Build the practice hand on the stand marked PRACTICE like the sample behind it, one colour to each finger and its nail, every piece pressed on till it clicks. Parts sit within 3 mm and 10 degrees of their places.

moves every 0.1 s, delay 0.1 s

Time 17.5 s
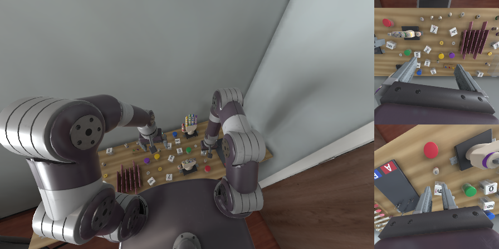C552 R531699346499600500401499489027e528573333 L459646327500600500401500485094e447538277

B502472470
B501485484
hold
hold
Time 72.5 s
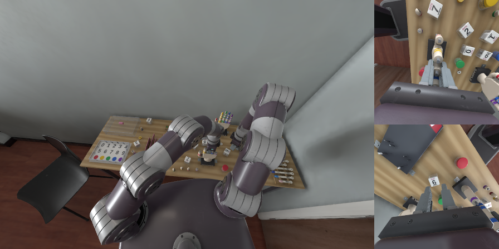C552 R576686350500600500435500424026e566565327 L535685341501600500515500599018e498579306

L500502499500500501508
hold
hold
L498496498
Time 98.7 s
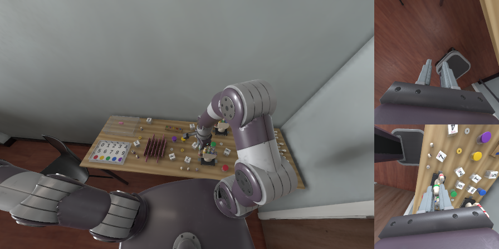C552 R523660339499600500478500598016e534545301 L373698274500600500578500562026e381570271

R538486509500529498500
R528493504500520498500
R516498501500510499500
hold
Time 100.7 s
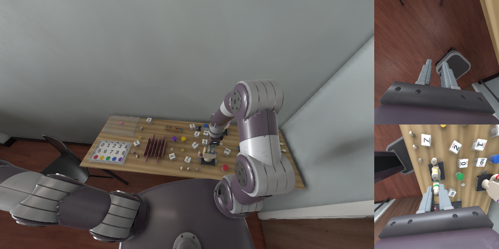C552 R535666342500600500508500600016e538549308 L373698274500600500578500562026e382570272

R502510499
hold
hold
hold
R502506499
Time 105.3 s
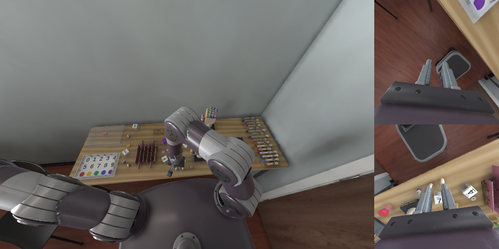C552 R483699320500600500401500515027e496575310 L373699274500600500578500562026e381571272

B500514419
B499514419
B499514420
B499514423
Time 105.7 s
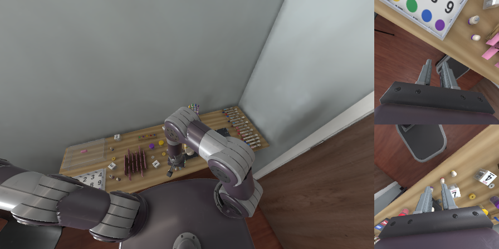C552 R483699320500600500401500515027e498575309 L373699273500600499578500562026e381571275

B500513427
B499511434
B499510443
B499509452
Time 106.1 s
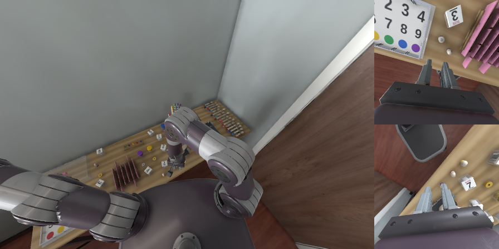C552 R483699320500600500401500515027e497575310 L373700274500600499578500562026e381571272

B500507463
B500504474
B500502487
hold
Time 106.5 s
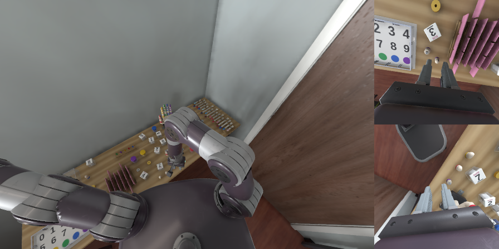C552 R484699320500600500401500515027e497575309 L373700274500600499578500562026e381571272

hold
hold
hold
hold
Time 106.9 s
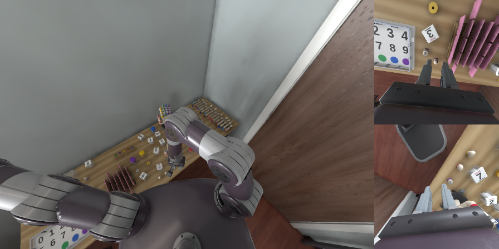C552 R483699320500600500401500515027e496575310 L373699274500600499578500562026e381571272

hold
R509499501500497500500 L498504497500499500500
R519499503500492500500 L493511494500498500500
R531500505500486500500 L488519489500495500500
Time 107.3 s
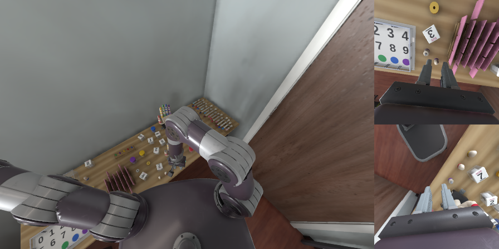C552 R487699321500600500401500510027e498574311 L371702273500600500577500563026e379574271

R538500507500482500500e524498513 L486523486500494500500
R535499506500484500500e526499507 L488521487500495501500e490515492
R526499504500488500500e523500501 L491515491500497501500
R514499502e513500499 L496507495
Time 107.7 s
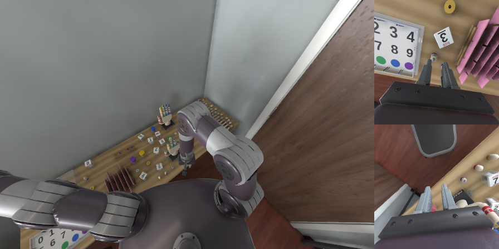C552 R500699323500600501401500488027e507573315 L366710268500600500573500569026e375582267

Re505500498
hold
hold
L501506499500502500500
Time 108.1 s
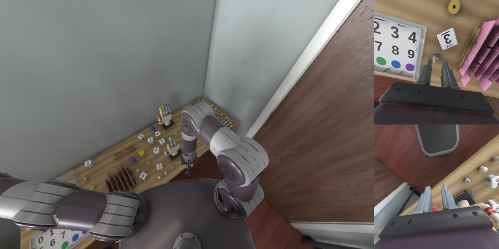C552 R501699324500600500401500487027e509574314 L366711268500600500573500569026e374583266

L502514498500503500500
L502521497500503500500
L501524497500503501500
L501521498
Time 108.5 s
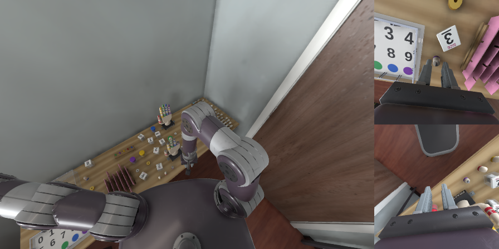C552 R501699324500600500401500487027e509574314 L366719267500600499576500565026e372591266

L501514499
L500507500
hold
hold
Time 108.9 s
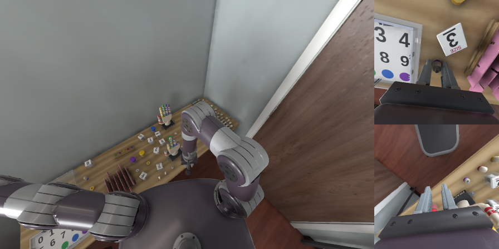C552 R501699324500600500401500487027e509574314 L366723267500600499576501565026e371595266

hold
L501499499500500500474
hold
hold
L501499500
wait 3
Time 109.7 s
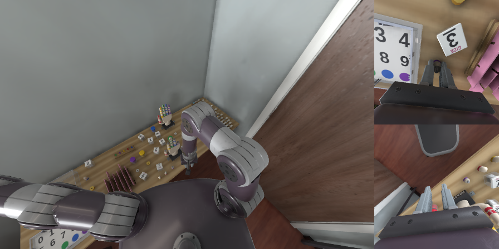C552 R501699324500600500401500487027e509574314 L366723267500600499576501565018e371595266

hold
L500499499
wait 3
R501497500 L501496500
R501492500e500492499 L501491500e500492500
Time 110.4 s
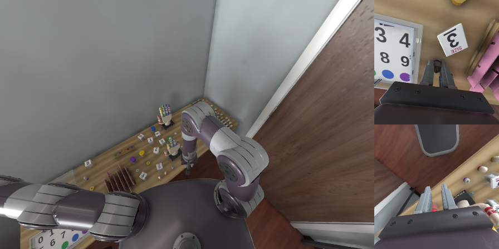C552 R501699324500600500401500487027e509573314 L366723266500600499576501565018e371595266

R501486499e500487500 L501486499e499487500
R501486499e499486500 L501486499e499487499
R501492499 L501491499
hold
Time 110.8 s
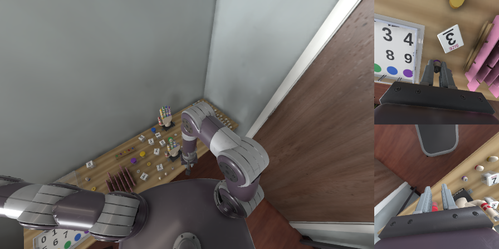C552 R501699324500600500401500487027e509574314 L366723266500600499576501565018e371595266

hold
hold
R501499500
R501496500e499496500 L501496500e500497500
R501490500e499490500 L501489500e500491500
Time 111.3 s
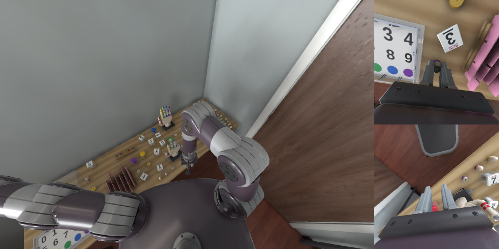C552 R501698324500600500401500487027e509573314 L366723266500600499576501565018e371594266

R501485500e499486500 L501485500e499486500
R501487500e499488500 L501487499
R501494499 L501493499
hold
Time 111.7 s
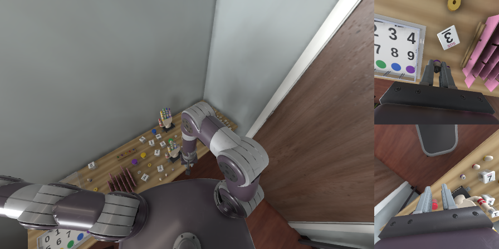C552 R501699324500600500401500487027e509574314 L366723266500600499576501565018e371595266

L501499500
hold
hold
L501488499
L502476500500502500500
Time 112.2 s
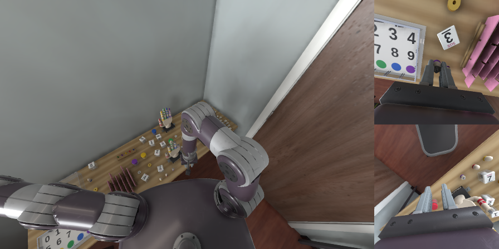C552 R501699324500600500401500487027e509574314 L366723266500600499576501565018e371595266

L508466506500509500500
L516463515500517500500
L527468527500526500500
L537476538500532499500
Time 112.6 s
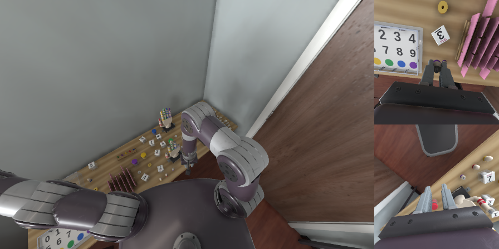C552 R501699324500600500401500487027e509574314 L370709271499600499586501551018e377580272

L543483545500536499500
L543487547500538499500
L543491546501540499500
L543493546501541499500
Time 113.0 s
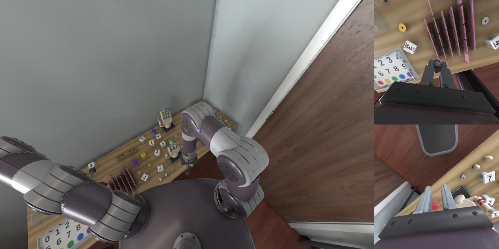C552 R501699324500600500401500487027e509574314 L386703289499600499600501502018e388574292

R501499499 L543494545501541499500
L543494545501541499500
L542495545501542499500
L542495544501543499500
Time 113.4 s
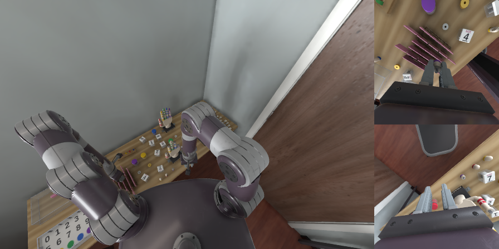C552 R501699324500600500401500487027e508574314 L403701307499600499584500446018e406572310

L541494544501543500500
L540493544500543500500
L540493544500543499500
L539493545500544500500
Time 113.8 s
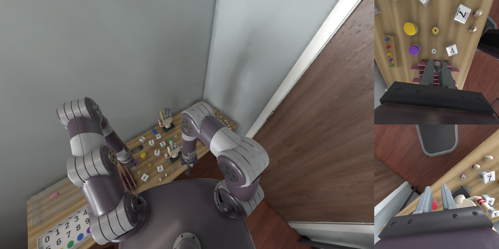C552 R501699324500600500401500487027e508574314 L420698325500600500538500408018e425570320

L538492546500544501500
L540492544500544500500
L540491544500544499500
L540489544500544499500
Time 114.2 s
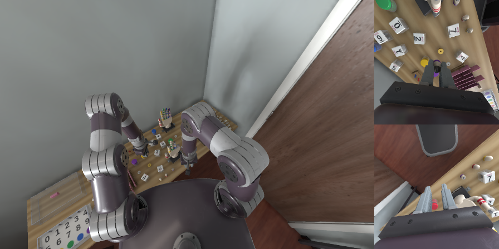C552 R501699323500600500401500487027e508574313 L436696344499600500477499403018e440570324

L539487544501543500500
L539486544501543500500
L538484544500543499500
L538482543500543499500
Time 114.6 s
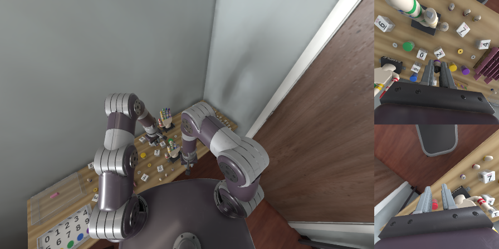C552 R501699323500600500401500487027e508574313 L451690362499600500424500435018e452573326

L537478542500542500500
L536474540500541500500
L535468534500540500500
L533465525501537500500
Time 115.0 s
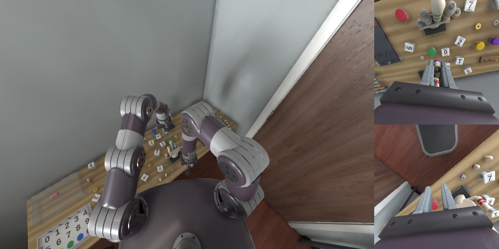C552 R501699323500600500401500487027e508574313 L467681379500600499401500489018e460577327

L526469507501532500500
L519479487500527500500
L516498468499528500500
L516516457499532500500
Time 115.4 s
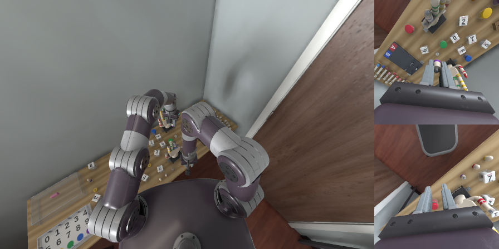C552 R501699323500600500401500487027e508574313 L477670380500600501406500534018e464571323

L516529457499532500500
L517533464500529500500
L515532473500524500500
L512526480500518499500
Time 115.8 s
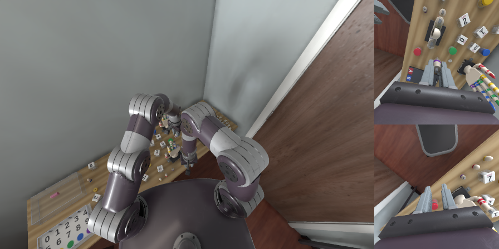C552 R501699323500600500401500487027e508574314 L484683364499600500429499571018e470571321

L507514488500510499500
hold
hold
hold
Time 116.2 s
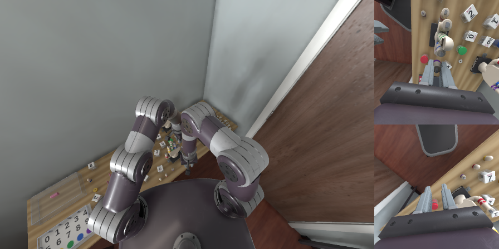C552 R501699323500600500401500487027e508574313 L486688360500600500439500579018e472573321

hold
L500500499
L499500498
L496501497
L494504496500499500500
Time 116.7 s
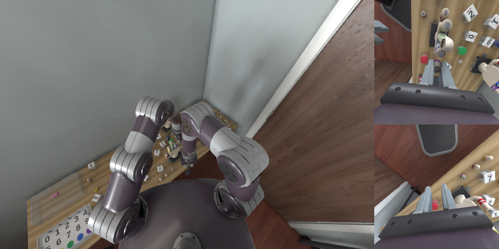C552 R501699323500600500401500487027e508574313 L486688360500600500439500579018e472573321

L494509495
L495513495500499500500
L497516497
L499517499
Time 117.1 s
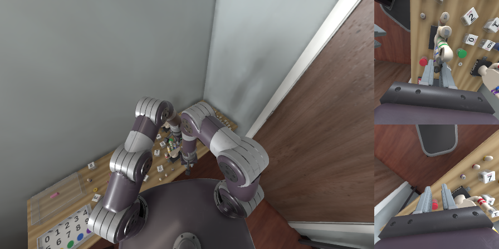C552 R501699323500600500401500487027e508574314 L484692359500600500438500578018e471575323

L500515499
L500510499
hold
hold
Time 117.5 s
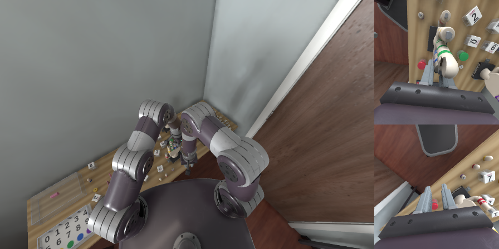C552 R501699323500600500401500487027e508574313 L483698359500600500438500578018e472579324

hold
L501504499
L501507499
L501509499
L501510499
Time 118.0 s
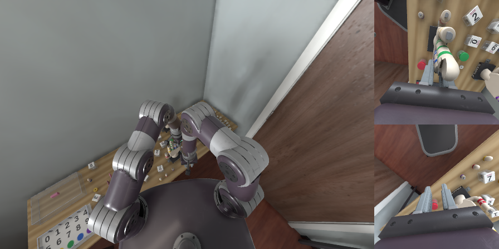C552 R501699324500600500401500487027e508574314 L484698360500600501438499578018e472580326

L501511499
hold
L502510498
hold
L502509498
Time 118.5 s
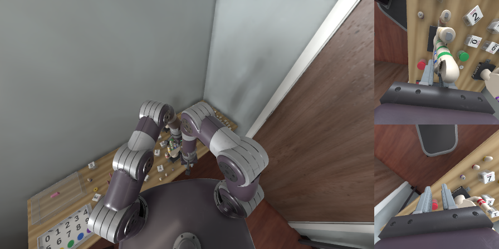C552 R501699324500600500401500487027e508574315 L484698360500600501438499578018e472580326

L502506498
L502503498499500500510
L502502498499500500508
hold
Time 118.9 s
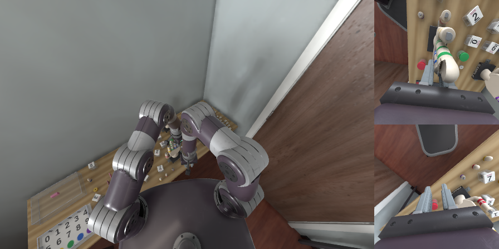C552 R501699324500600500401500487027e508574314 L484699359500600500437500578028e472580325

hold
L500496499
L499487499
R498500499 L499475499
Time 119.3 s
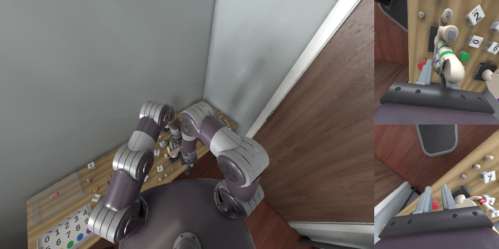C552 R501699323500600500401500487027e508574313 L484698359500600500438500578026e472579324

R492503498 L500458499
R484507496500501500500 L499444498
R471514494500503500500 L495436498
R459520493500504500500 L489436497500499501500
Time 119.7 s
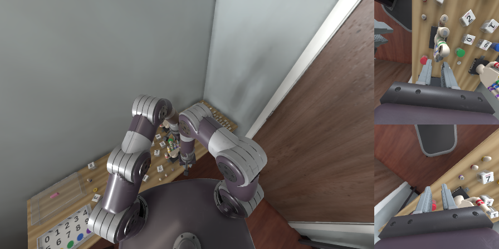C552 R497700323500600500401500488027e505575313 L484683359500600500438500578026e470568319

R451524492500505500500 L478447496500494501500
R448526492501506500500 L466462494499488500500
R449526491500505501500 L453483491499478500500
R453524492500504501500 L444499489499468500500
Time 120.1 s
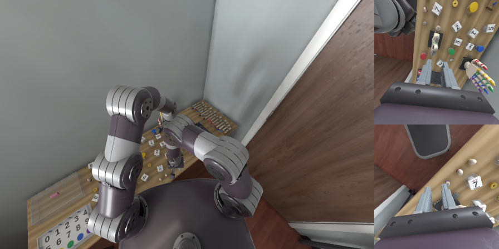C552 R476711320501600500400501496027e488589308 L473660358501600501429500570026e459552309

R464518494 L441511487499462500500
R475511496 L442517487500460501500
R487505497 L445521486500459501500
R497501498 L446522486500458501500
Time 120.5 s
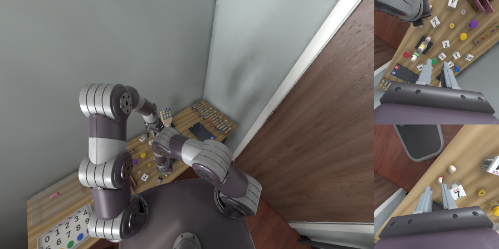C552 R462718318501600500400501498027e483596305 L450665353501600500403500524026e447552310

L447523485500457501500
L448524485500457501500
L449525484500457501500
L449524485500456501500
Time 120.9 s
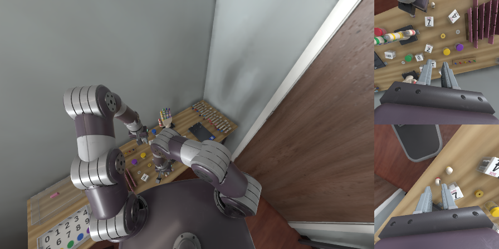C552 R462718318500600500400500498027e483596305 L427675348501600500406501465026e433557312

L450524485500455501500
L451524484500455501500
L451524483500455501500
L451524483500455501500
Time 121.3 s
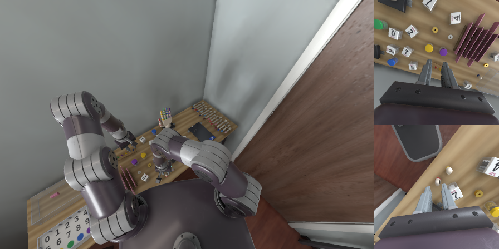C552 R462718318500600500400500498027e483596305 L407685342501600500445500416026e418565313

L451523483500455501500
L451523482500455501500
L451524481500456501500
L450524480500456501500
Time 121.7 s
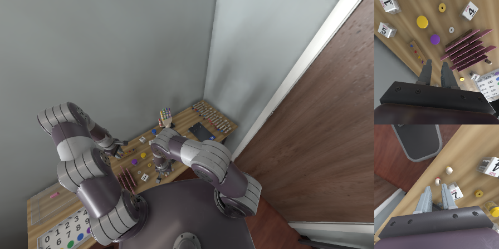C552 R462718318500600500400500498027e483596305 L386695335501600500506500400026e403575310

L450523479500456501500
L450523479500456502500
L450523478500457502500
L449523476500457501500
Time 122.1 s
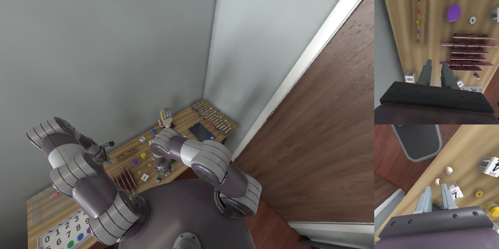C552 R462718318500600500400500498027e483596305 L366705327501600500563499422026e390587304

L448523474500458501500
L449522474500460502500
L452520474500464502500
L457517475500468502500
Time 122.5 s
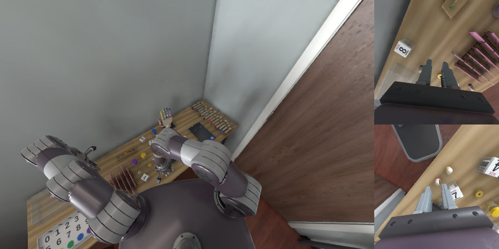C552 R462718318500600500400500498027e483596305 L345715318501600500595499469026e380602295

L465514477500474501500
L473510482500480501500
L484505489500489501500
hold
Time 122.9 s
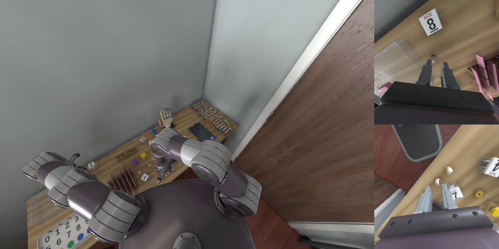C552 R463718318500600500400500498027e484596306 L331720310501600500600499503026e376613289

hold
L501499499
R501501499 L501500499500498501500
R500507499500502500500 L501502499500491501500
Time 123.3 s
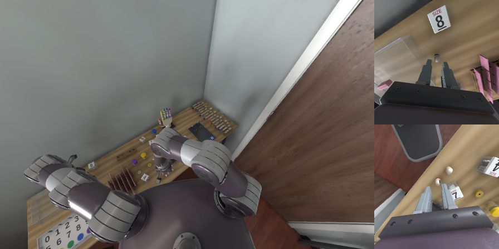C552 R462718318500600500400500498027e483596306 L330721309500600500600500504026e376613289

R499514499500505500500 L502505499500483500500
R499521499500506500500 L502508499500478500500
R499524499500505501500 L502510498500479501500
R500521499500503501500 L502511498500487501500
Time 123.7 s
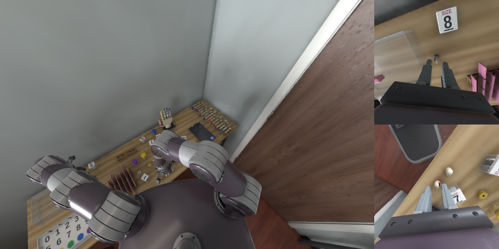C552 R462724318501600500400501504027e482602306 L330723309500600500597500524026e376616289

R501515499 L502512499501495500500
R501508499 L501514499
R501503499501500500474 L501514499
L501513499
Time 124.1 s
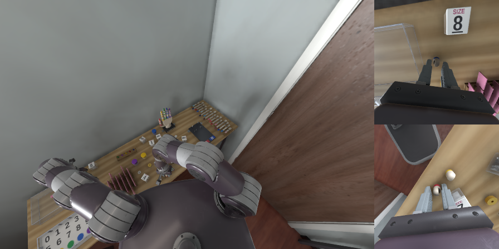C552 R462731318500600500400500506027e481609306 L331730309500600500593500536026e376624288

L501511500500500501500
R501499499 L501507500
L501502500500500500474
L501499499
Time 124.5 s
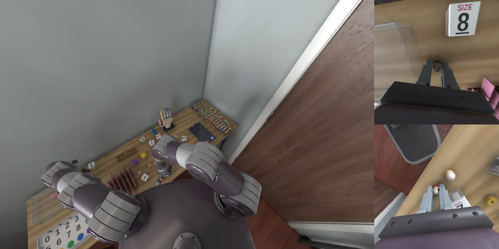C552 R462731318500600500400500506017e481609306 L331734309500600500593500536026e377628288

hold
hold
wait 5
L502498499
hold
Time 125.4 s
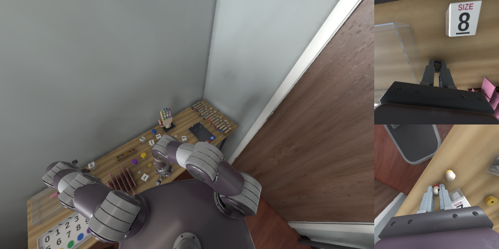C552 R462731318500600500400500506017e481608306 L331734309500600500593500536016e377628288

hold
hold
R501489499
R501477500
